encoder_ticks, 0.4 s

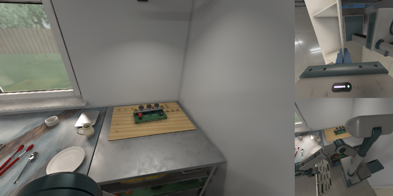R joints -88 34 9 78 -3 87 -83, 21 509 1086, 0 -32 -95, 0 -95 32, 3. Torso joints 546. Base. Camera 13 138 1585, 87 -13 -48, -14 -99 0
1050,2432,2155,2938,2012,3036,1108,3,546,0,0,2048

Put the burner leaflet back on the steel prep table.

1129,2289,2107,2956,2035,3122,1050,0,546,0,0,2048
